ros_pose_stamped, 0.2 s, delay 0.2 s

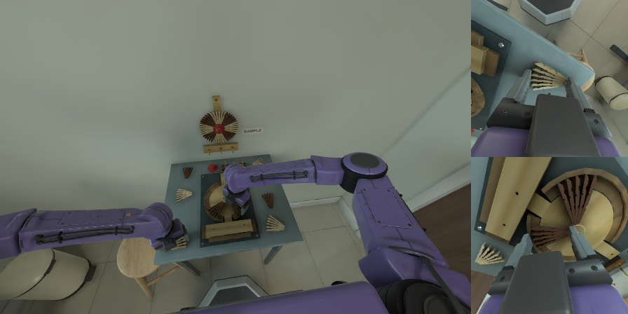R 430 -49 836, 2 3 -100, 71 71 4, 77. L 322 188 820, 0 0 -100, -35 94 0, 72. Base. Camera 129 -10 1461, 67 -9 -73, -13 -99 0
right_pose: {position: {x: 0.4302, y: -0.0494, z: 0.8358}, orientation: {x: 0.383, y: 0.923, z: 0.017, w: 0.006}}
right_gripper: {position: 0.0772}
left_pose: {position: {x: 0.3218, y: 0.1879, z: 0.8197}, orientation: {x: 0.178, y: -0.984, z: -0.001, w: 0.001}}
left_gripper: {position: 0.0717}
base: {forward: 0.0000, left: 0.0000, turn_left: 0.000}

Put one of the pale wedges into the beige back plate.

right_pose: {position: {x: 0.4305, y: -0.0565, z: 0.8580}, orientation: {x: 0.397, y: 0.918, z: 0.017, w: 0.006}}
left_pose: {position: {x: 0.3307, y: 0.1802, z: 0.8508}, orientation: {x: 0.200, y: -0.980, z: 0.000, w: 0.001}}
left_gripper: {position: 0.0618}
base: {forward: -0.0001, left: 0.0000, turn_left: 0.000}
